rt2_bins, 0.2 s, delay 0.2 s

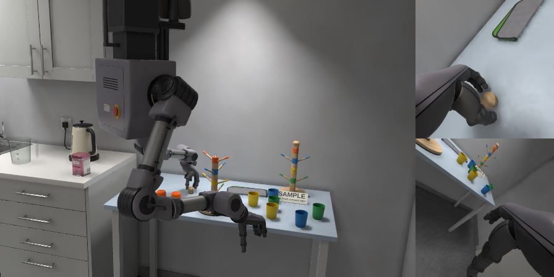R 303 -328 914, 17 -17 -97, 97 22 13, 96, tips 15 -12 123, 26 105 124, 5 106 125, -11 40 66, -27 37 59. L 550 429 839, -20 -7 -98, -92 -33 21, 54, tips 15 -12 124, 24 -81 125, 5 -81 125, -11 -40 66, -27 -38 60. Base. Camera -582 -1200 1568, 59 78 -22, 80 -60 3

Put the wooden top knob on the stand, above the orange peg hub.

0 128 128 128 128 128 128 0 128 128 128 128 128 128 128 128 128 128 128 128 128 128 128 128 128 127 128 128 128 138 128 127 128 128 130 128 128 129 128 128 128 128 128 128 128 128 128 128
